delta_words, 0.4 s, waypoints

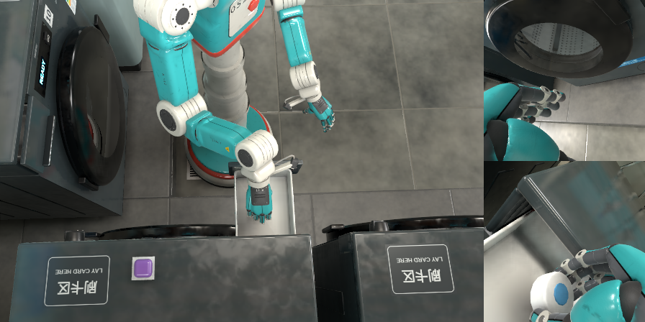R 54 818 133, 7 100 0, 4 -1 -100, 28, tips 10 11 82, 14 49 83, 2 49 83, -8 43 80, -18 44 72. L 210 1015 405, 0 100 0, -73 0 68, 63, tips 10 8 81, 14 -69 82, 3 -70 83, -8 -70 80, -19 -69 68. Camera 1775, 1 96 27, 100 -1 0

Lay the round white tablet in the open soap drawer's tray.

R right 3 down 72 away 4 tipaway 0 close 15t501515497i500491498m500495499r500500500l500500500 L right 0 tipaway 0
